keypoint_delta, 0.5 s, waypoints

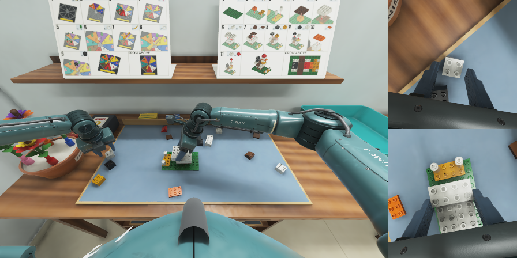R -60 429 340, -41 91 1, 1 -1 100, 62. L -389 457 364, -16 96 22, 80 -1 60, 42. Base. Head 0 42. Camera 511, 0 67 74, 100 0 0

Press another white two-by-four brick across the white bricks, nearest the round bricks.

R499500500501500510502500490 L500519504500501500500500500 B500500500 E501500
